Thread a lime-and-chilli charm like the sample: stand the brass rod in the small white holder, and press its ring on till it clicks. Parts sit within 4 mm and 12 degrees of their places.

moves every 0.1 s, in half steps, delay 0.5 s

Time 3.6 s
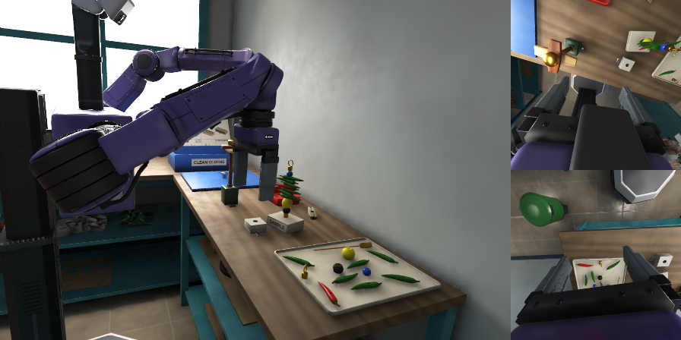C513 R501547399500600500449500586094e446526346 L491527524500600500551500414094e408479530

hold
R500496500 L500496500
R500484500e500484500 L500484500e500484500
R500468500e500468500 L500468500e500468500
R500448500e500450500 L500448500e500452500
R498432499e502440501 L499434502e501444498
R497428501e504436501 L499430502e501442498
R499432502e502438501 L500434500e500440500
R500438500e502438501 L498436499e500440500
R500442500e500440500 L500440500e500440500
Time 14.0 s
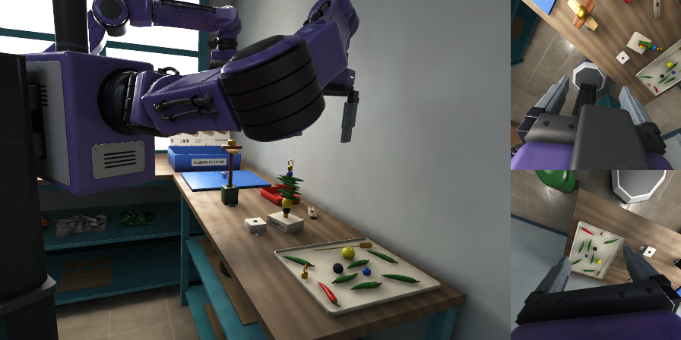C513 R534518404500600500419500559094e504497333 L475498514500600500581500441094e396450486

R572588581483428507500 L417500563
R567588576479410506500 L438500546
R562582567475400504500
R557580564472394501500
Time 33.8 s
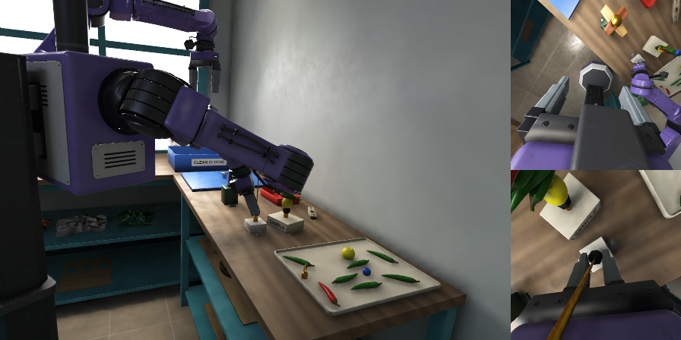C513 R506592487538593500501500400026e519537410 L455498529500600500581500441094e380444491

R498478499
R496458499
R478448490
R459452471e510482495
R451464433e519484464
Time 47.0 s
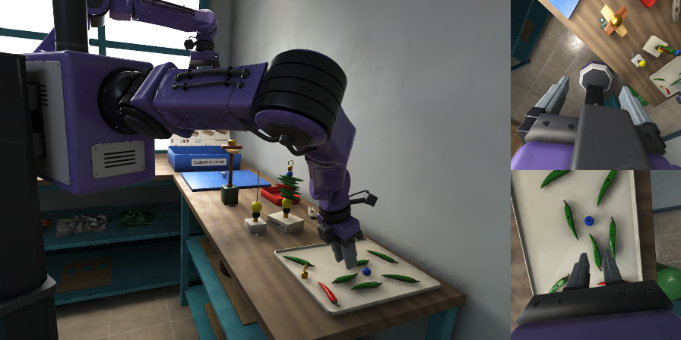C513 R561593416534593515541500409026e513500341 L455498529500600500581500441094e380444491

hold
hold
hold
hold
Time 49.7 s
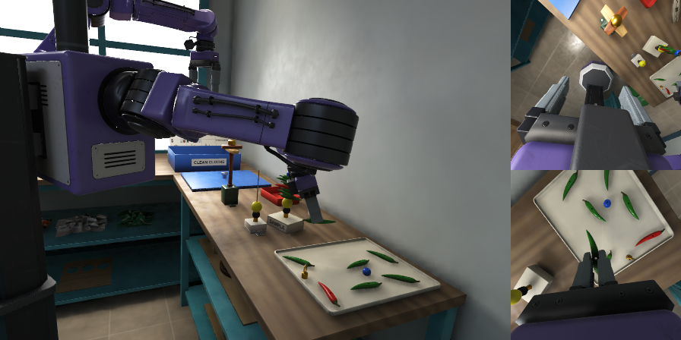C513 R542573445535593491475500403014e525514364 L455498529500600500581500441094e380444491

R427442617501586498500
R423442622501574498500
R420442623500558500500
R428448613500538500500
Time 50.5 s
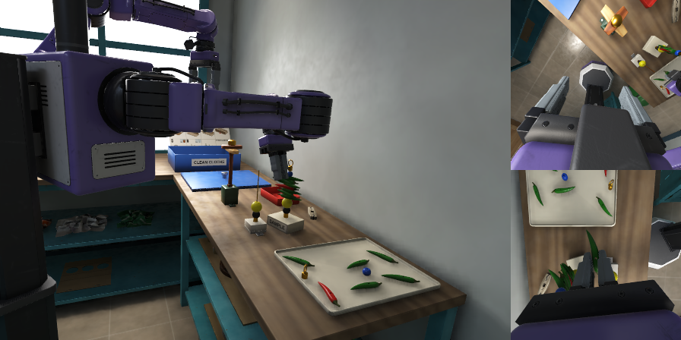C513 R519556481517592466411499455014e525504414 L455498529500600500581500441094e380444491

hold
hold
hold
R487500494
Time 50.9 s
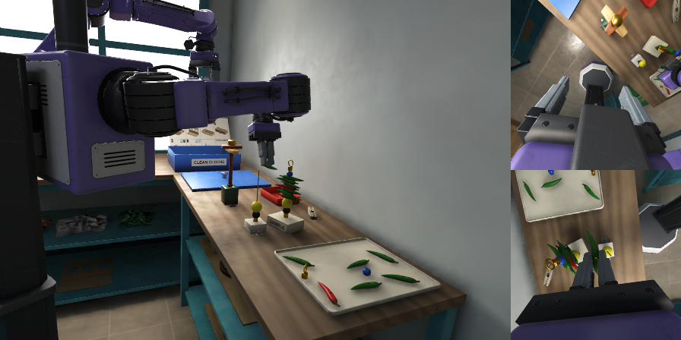C513 R513551490515592465408500460014e518497426 L455498529500600500581500441094e380444491

R477502486
R469502481
R467504478
R474506485
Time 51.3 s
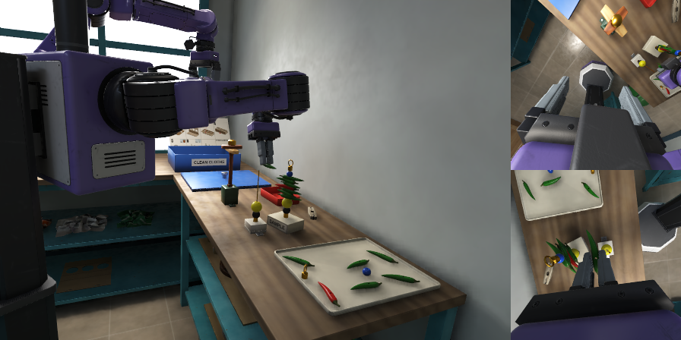C513 R513551490515593465408500460014e518497426 L455498529500600500581500441094e380444491

R482508490
R491508497
R496508499
R498510499
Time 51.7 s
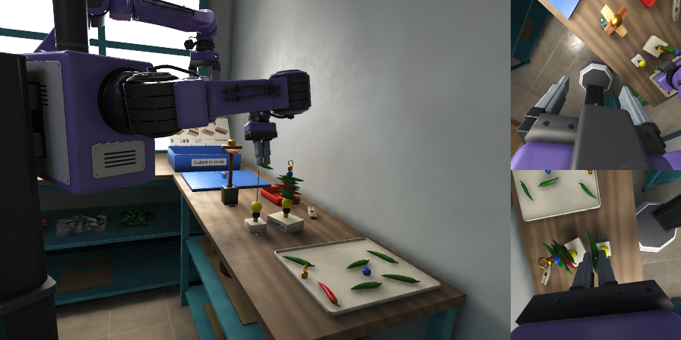C513 R509552488515593466408500460014e519496425 L455498529500600500581500441094e380444491

R500510500
R500512500
R500512500
hold
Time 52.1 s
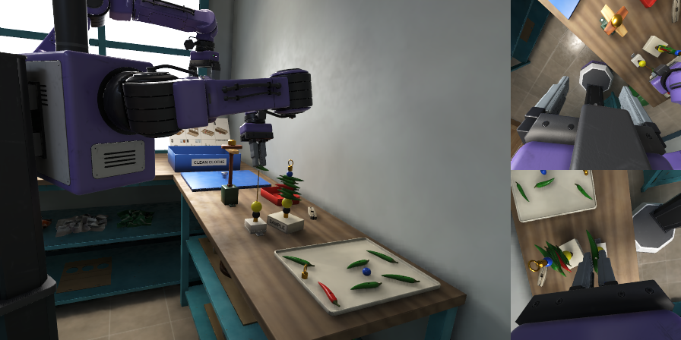C513 R507553487515593465408500460014e519496424 L455498529500600500581500441094e380444491

hold
hold
hold
R500530500e503524499
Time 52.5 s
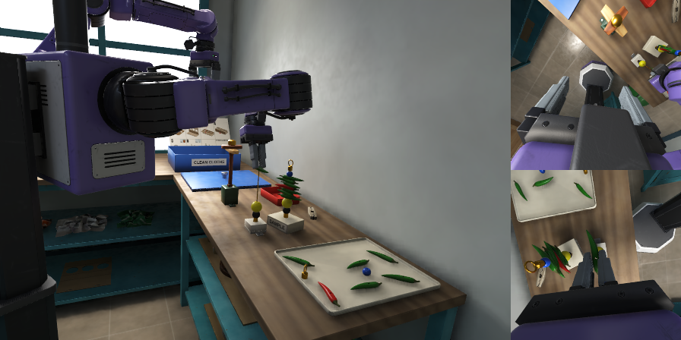C513 R507555487515593465408500460014e519497425 L455498529500600500581500441094e380444491

R500558500e503546503
R501586498 Le499502504
R501596498
R499600497
R498594499
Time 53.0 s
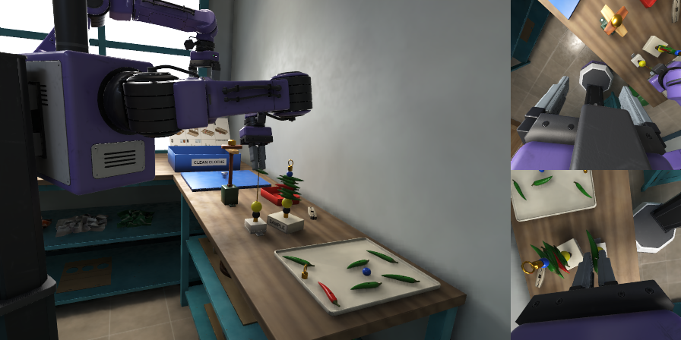C513 R507556487515593465408500460014e519498425 L455498529500600500581500441094e380444491

R498576499
R500554500
R500532500
R500518500503500499512
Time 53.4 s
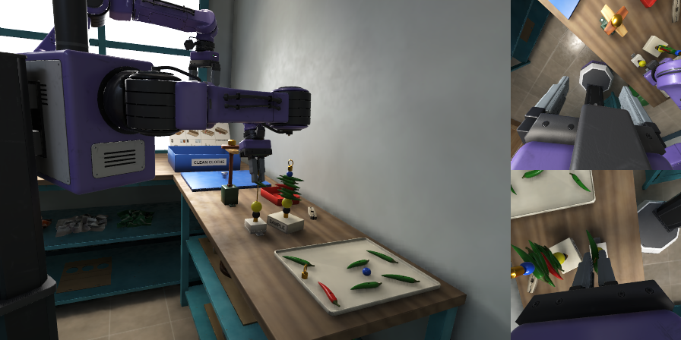C513 R507569486514592465408499460014e519507425 L455498529500600500581500441094e380444492

hold
hold
R500502500500500500500
R500500500
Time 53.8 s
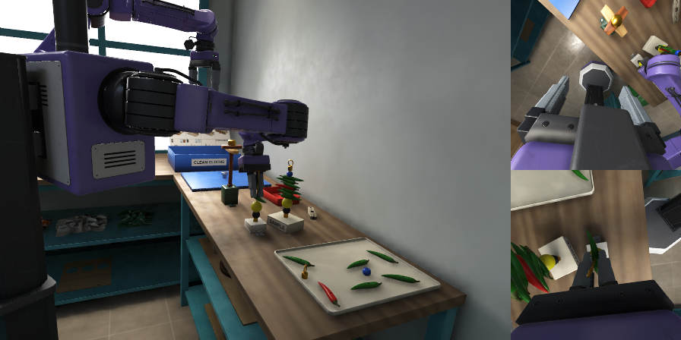C513 R507579486515593465408499460014e519513426 L455498529500600500581500441094e380444492

hold
hold
R503472492
R507442479e516466478
R525412445e535448442
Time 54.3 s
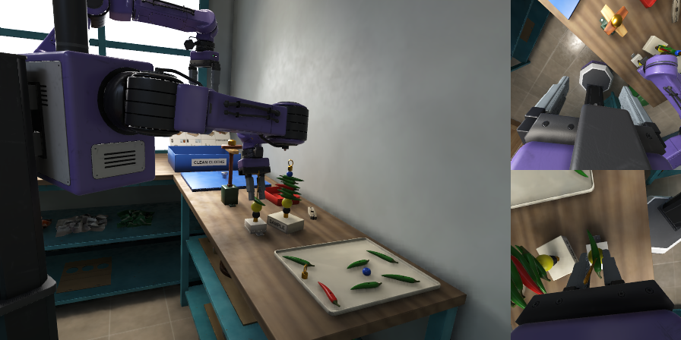C513 R507580486515593466408500460026e519513425 L455498529500600500581500441094e380444492

R544400409500498500500e545444405
R569404378500494500500e550450371
R589418361499490502500e545460350 Le499496502
R610440358497488501500e533476340
R627462364497486501500e520494348
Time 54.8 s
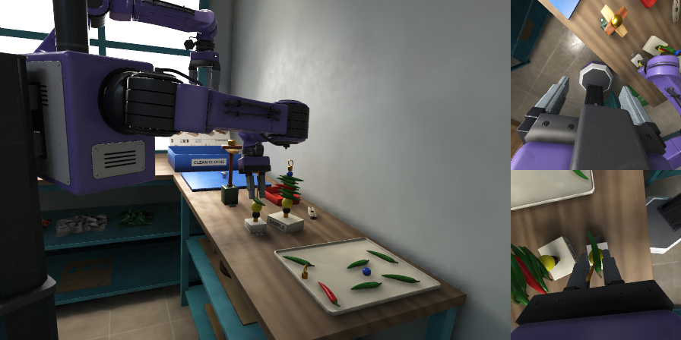C513 R507576485515593466408500460026e521510423 L455498529500600500581500441094e380444492

R641484377498484499500e509514362
R654504390498484499500e501524380
R665526406498484499500e496532408 Le500500500
R672544423498484499500e492534436
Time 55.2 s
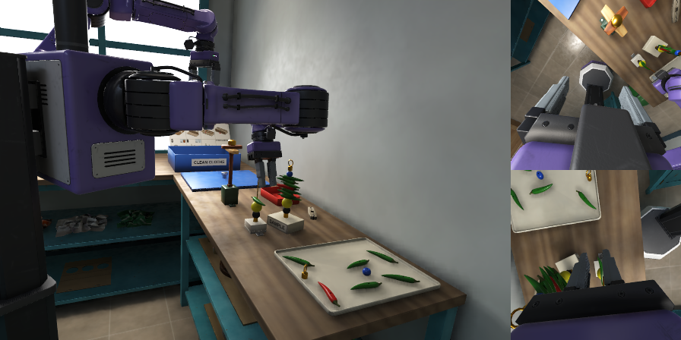C513 R518562468516593467410500457026e528503402 L455498529500600500581500441094e380444492

R676560444498484499500e495534471
R675572463499482497500e498534499
R673586481499484497500e501538534
R668596496499484497500e501544564
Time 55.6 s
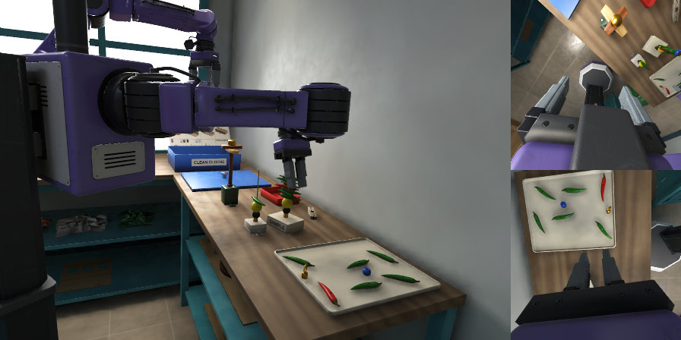C513 R539559450518593468413500450026e529505382 L455498529500600500581500441094e380444492

R659604510e497550594
R648608519501490496500
R619600522
R588588520501494496500
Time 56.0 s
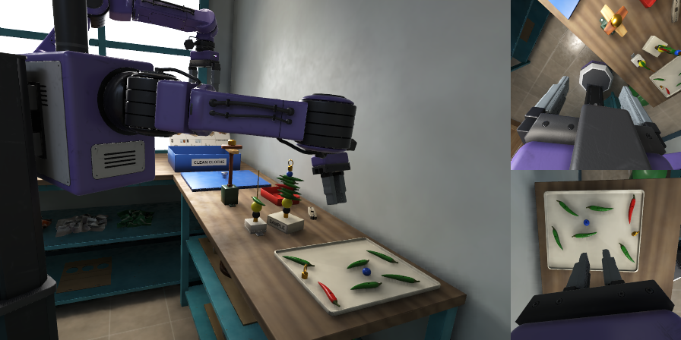C513 R565568442520593469418499443026e529511380 L455498529500600500581500441094e380444492

R554560514
hold
hold
hold
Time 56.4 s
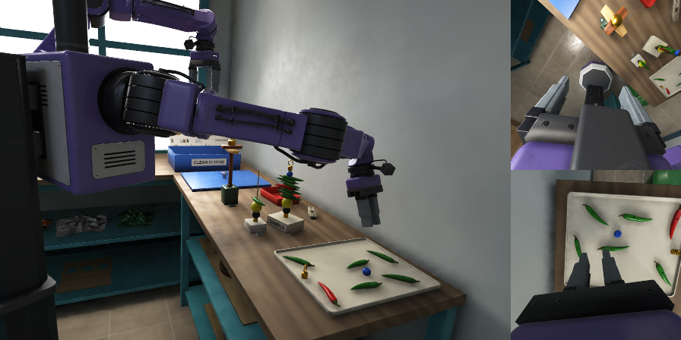C513 R591585445521593470421499439026e528518396 L455498529500600500581500441094e380444492

hold
hold
R499522502
R499542502
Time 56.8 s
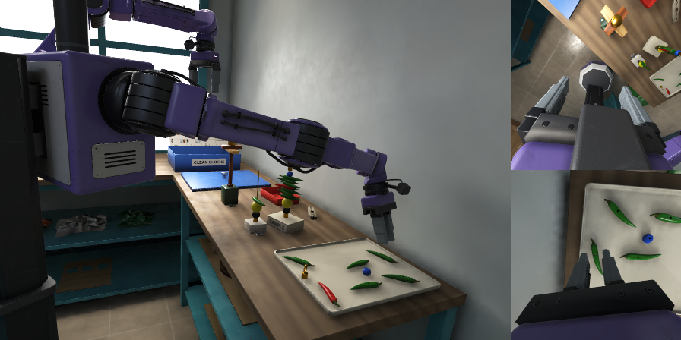C513 R598593446523593471422499438026e525521407 L455498529500600500581500441094e380444492

R499556502
R500554500
R500542500
R500528500
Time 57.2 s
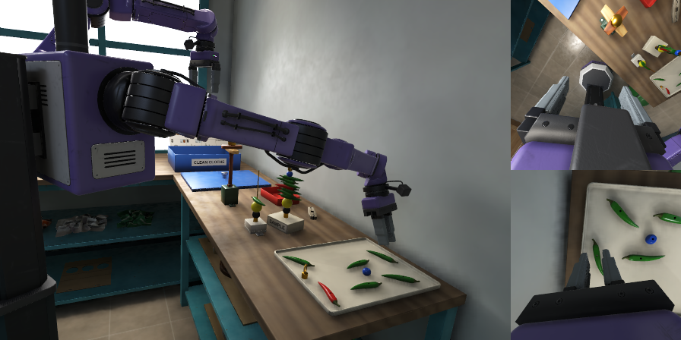C513 R598593446523593471422500437026e525522407 L455498529500600500581500441094e380444492

R500516500
hold
hold
hold
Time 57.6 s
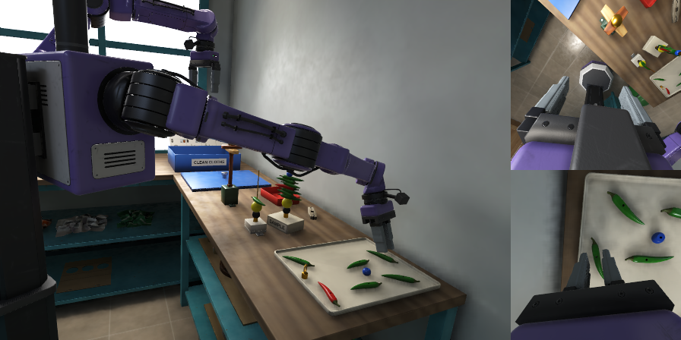C513 R598601447523593471422500437026e522525413 L455498529500600500581500441094e380444492

hold
R500500500500502500484
hold
hold
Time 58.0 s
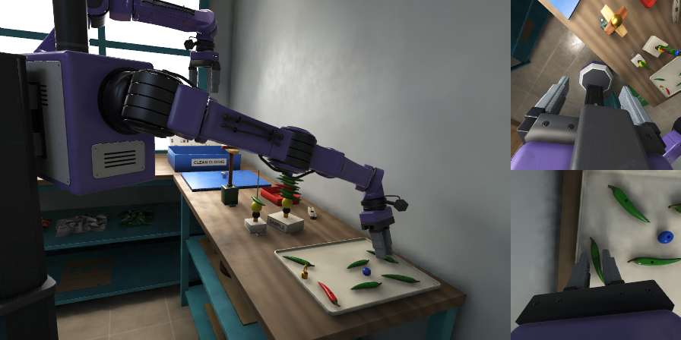C513 R598603447523593471422500437026e521526415 L455498529500600500581500441094e380444492

R500500500500500500500
R500500500500500500495
R500500500500500500504
hold
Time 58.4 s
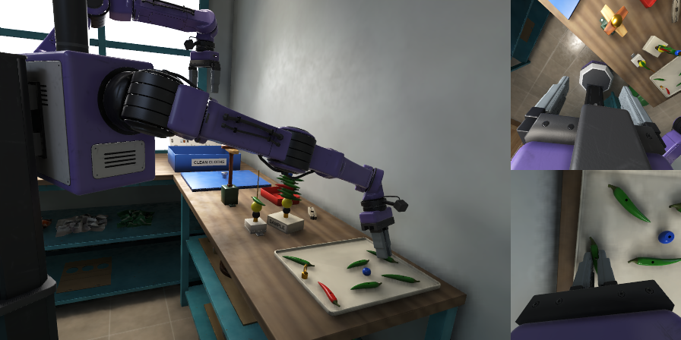C513 R598603447523593471422500438013e521526415 L455498529500600500581500441094e380444492

hold
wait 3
R496470501
R486438504
R461400510e542458396
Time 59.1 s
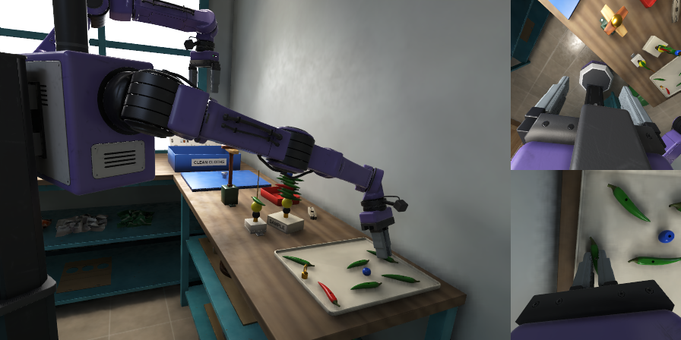C513 R598603447523593471422500438013e521527416 L455498529500600500581500441094e380444492

R428378518e538448388
R397368528e528448398
R375366538e520448422
R357378547e512454451
R348390556e506456475
R343402563497506501500e503458503
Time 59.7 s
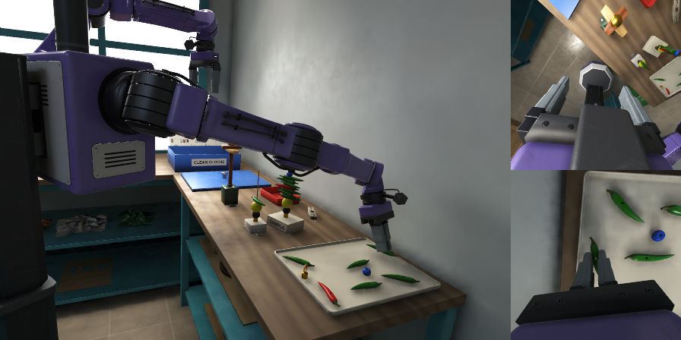C513 R594593448523593471422500438013e526521403 L455498529500600500581500441094e380444492

R341410570497510501500e500458530
R341420577497518501500
R341428583497522501500
R341438589499526502500
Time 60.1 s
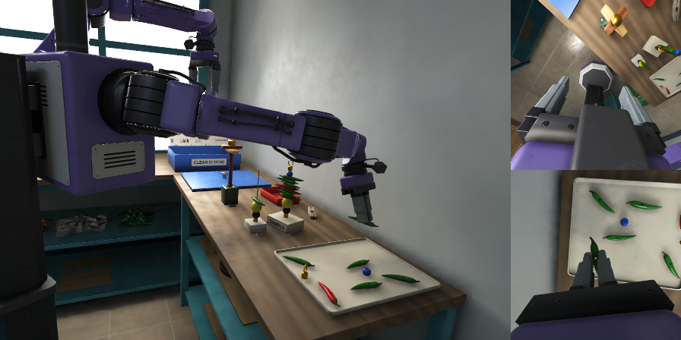C513 R574573454524593472422501438013e529514393 L455498529500600500581500441094e380444492

R341444596499528502500e475442605
R342454603499528502500e463448614
R348462605499526502500e453454619
R370474597500518500500e450466610
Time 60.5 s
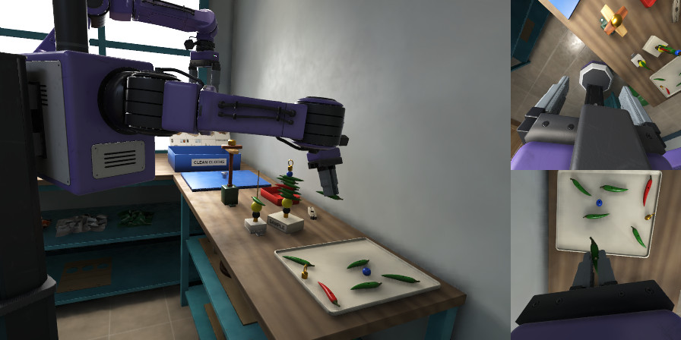C513 R553562463522593470418501442013e529507399 L455498529500600500581500441094e380444492

R396484581500512500500
R435492554
R465498528
hold
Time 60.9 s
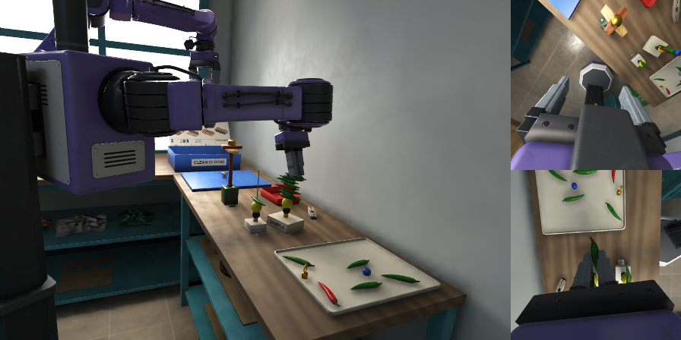C513 R529554478517593467411500454013e524498415 L455498529500600500581500441094e380444492

hold
hold
hold
R487500494
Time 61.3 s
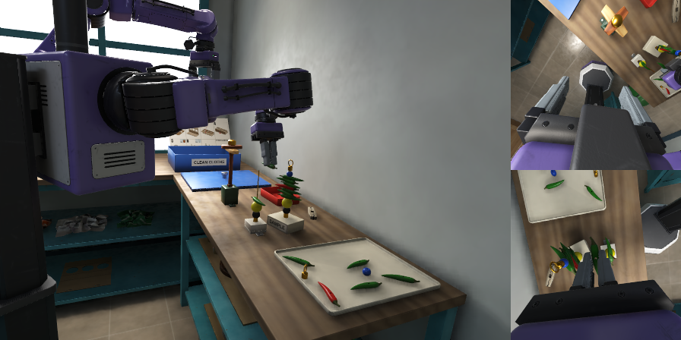C513 R514551490515592465408500460013e518495426 L455498529500600500581500441094e380444492

R477500486
R469502481
R467504480
R472506484
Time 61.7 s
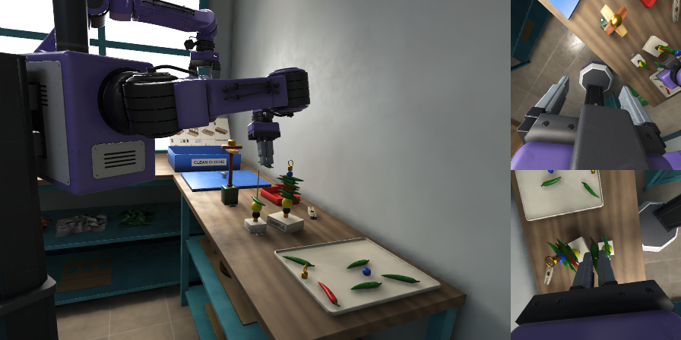C513 R513551490515593465408500461013e518495426 L455498529500600500581500441094e380444492

R482508490
R491508495
R497508497
R498510499
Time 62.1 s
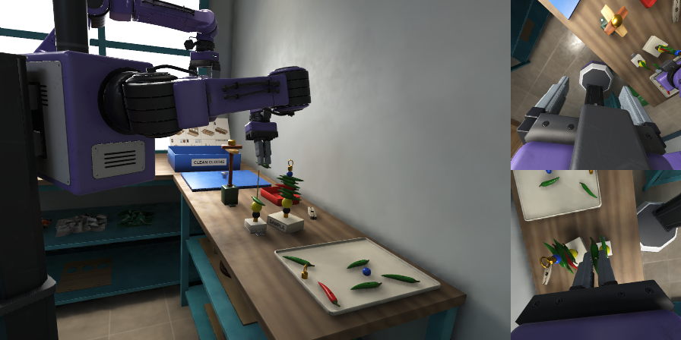C513 R510551488515593466408500460013e518494425 L455498529500600500581500441094e380444492

R498510499
R500512500
R500512500e503514499
R500510500
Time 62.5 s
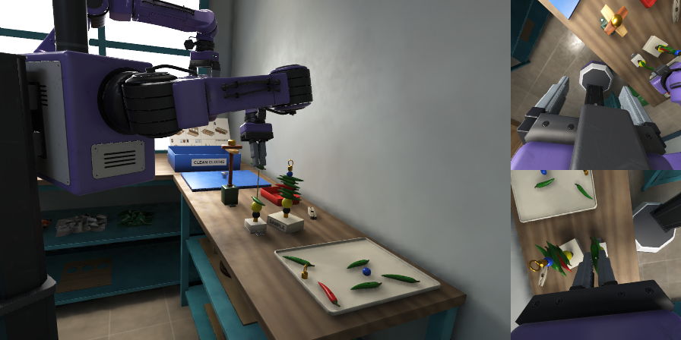C513 R507553487515593465408500461013e519494424 L455498529500600500581500441094e380444492

hold
hold
hold
hold
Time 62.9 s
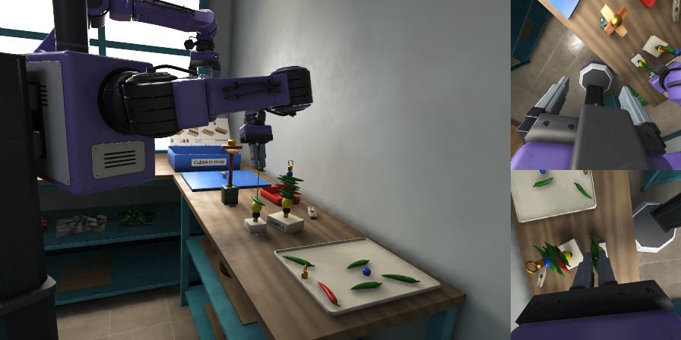C513 R507554487515593465408500460013e519495425 L455498529500600500581500441094e380444492

R500526500
R500552500
R500574500e502550505
R498582499
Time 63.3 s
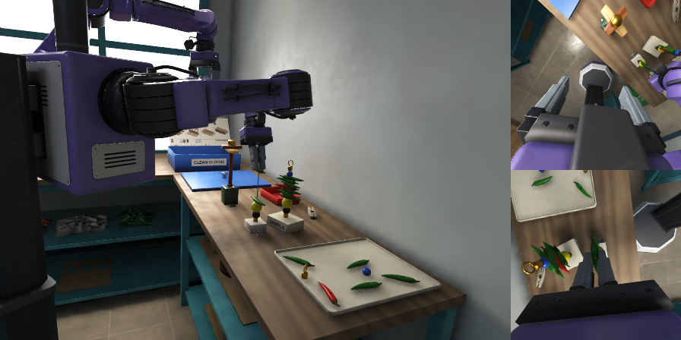C513 R507555487515593465408500461013e519496425 L455498529500600500581500441094e380444492

R498586499
R499584497
R498568499
R500548500
R500530500
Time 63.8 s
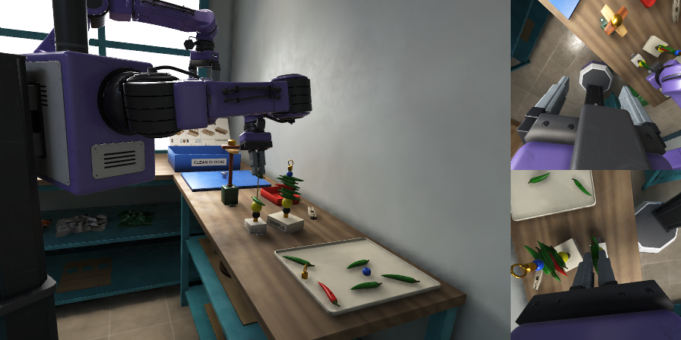C513 R507564487515592465408500461013e519502425 L455498529500600500581500441094e380444492

R500518500502500501512
Re501514496
hold
R500500500500500500500
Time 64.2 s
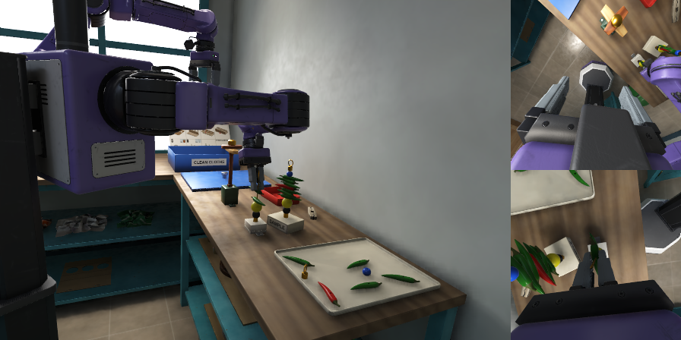C513 R507575486515593465408500460013e519508426 L455498529500600500581500441094e380443492

hold
hold
hold
R500474494
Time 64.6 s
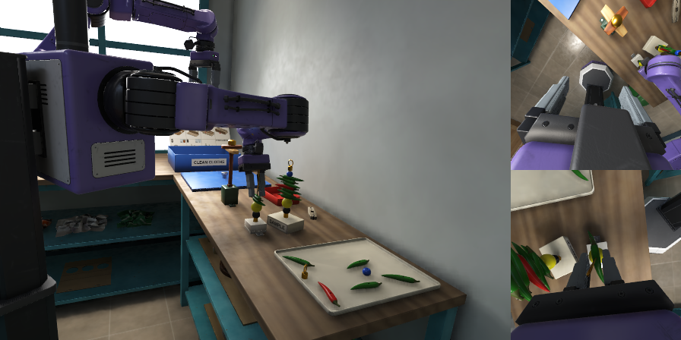C513 R507578487515593466408500460025e519510426 L455498529500600500581500441094e380444492

R501450485500504500500
R507430460500520500500
R512428432500540500500e530444436
R521442412500566500500e537452417 Le501504498
R527462403500588500500e535462402
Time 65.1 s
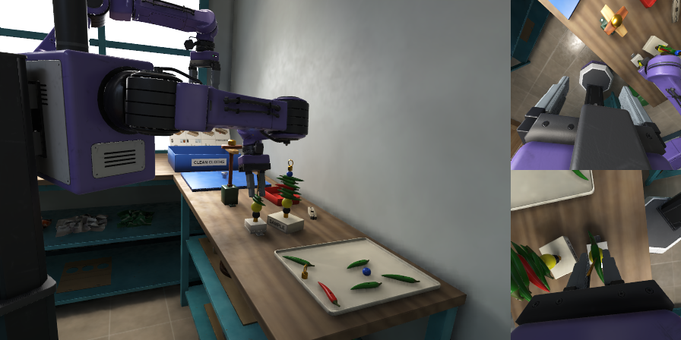C513 R507578487515593466408500460025e519510425 L455498529500600500581500441094e380444492

R530480405499606502500e532474399
R531494409497616501500e528486393
R533502414497620501500
R536508419497620501500
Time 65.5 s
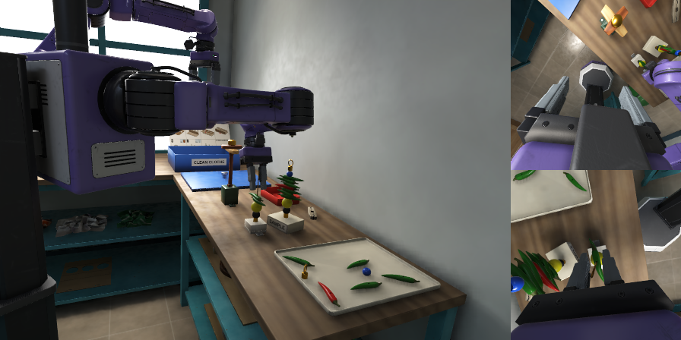C513 R508567479510593464403501475025e523502418 L455498529500600500581500441094e380445492

R540514421499620502500
R541518423499620502500e502514370
R544522426500620500500
R545528429500618500500
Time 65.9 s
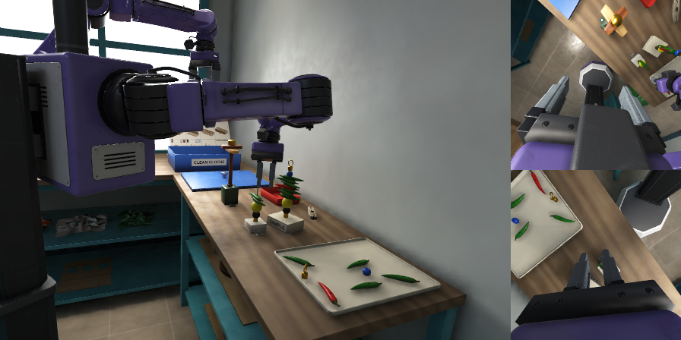C513 R513565465489593465405500531025e528499402 L455498529500600500581500441094e380444492

R548532434500618500500
R549538436500618500500
R550546441499618502500
R551556443499616502500
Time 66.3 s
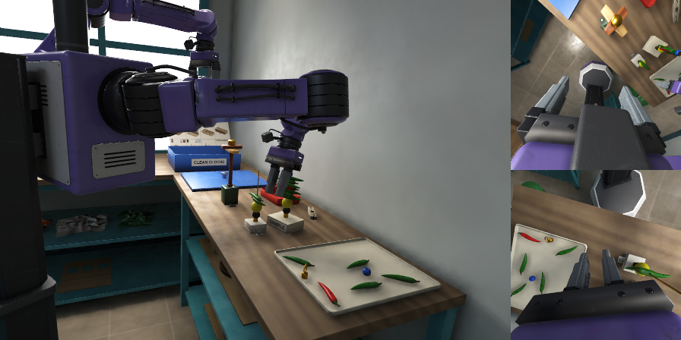C513 R519567455471593476436500577025e529500383 L455498529500600500581500441094e380444492

R552574448500606500500
R550590454500590500500
R539596465500564500500
R527588477
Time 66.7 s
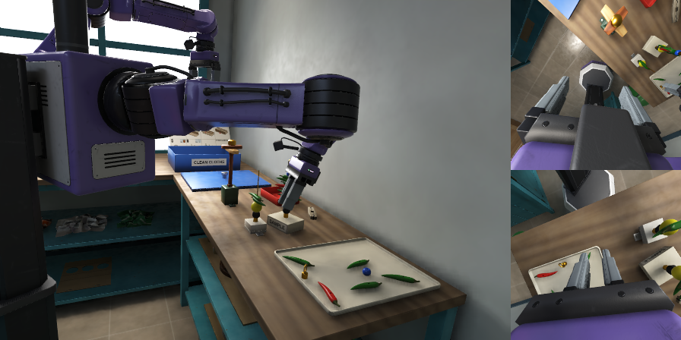C513 R526572444463593498493500600025e526504364 L455498529500600500581500441094e380444492

R515562488501516498500
hold
hold
hold
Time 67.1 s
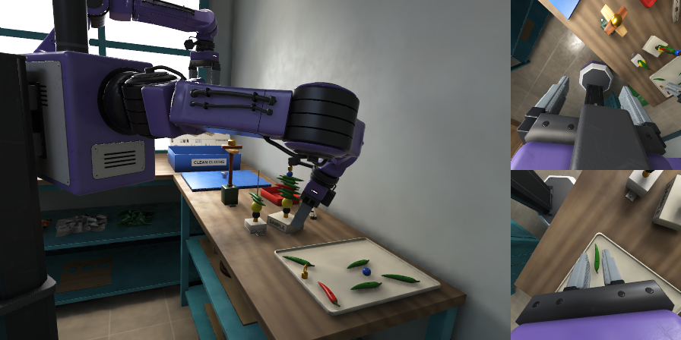C513 R535585436467593519550501586025e521507353 L455498529500600500581500441094e380444492

hold
hold
R500522500
R500542500
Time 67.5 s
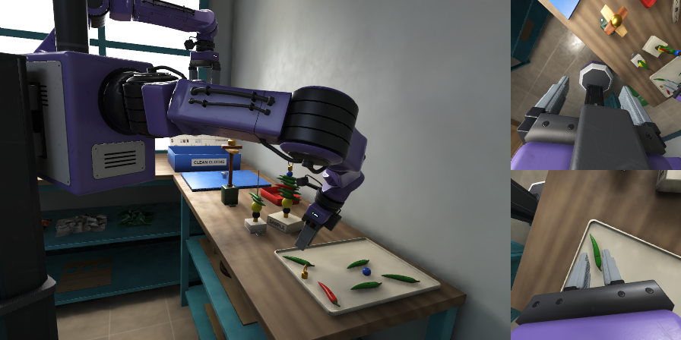C513 R537593435469593521556500583025e521508353 L455498529500600500581500441094e380444492

R500556500
R500554500
R500542500
R500528500
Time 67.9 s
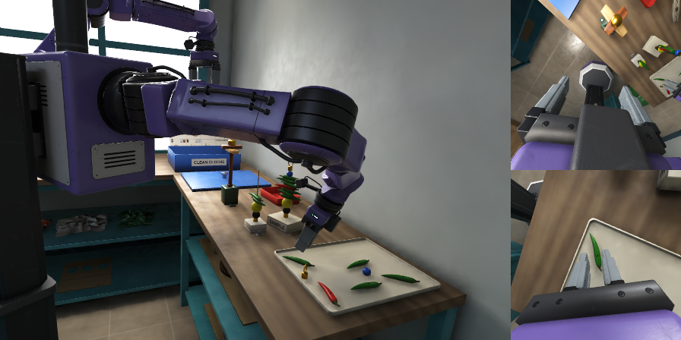C513 R537593435469593521556500583025e521508353 L455498529500600500581500441094e380444492

R500516500
hold
hold
hold
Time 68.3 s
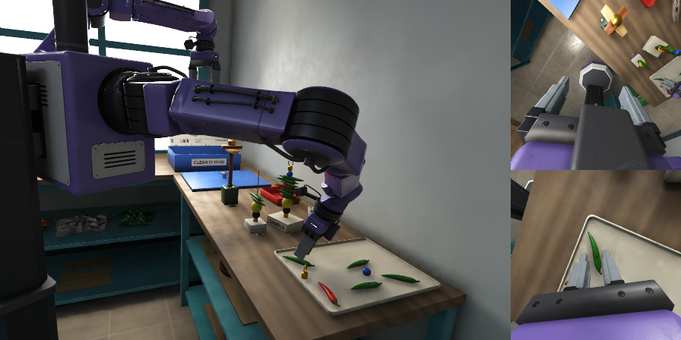C513 R537601435469593521556500583025e523509357 L455498529500600500581500441094e380444492

R500500500500500500484
hold
hold
hold
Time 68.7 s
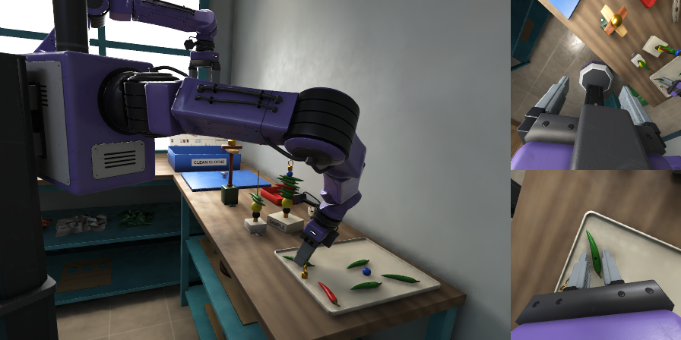C513 R537603435469593521556500583025e523509358 L455498529500600500581500441094e380444492

R500498500500500500495
hold
hold
hold
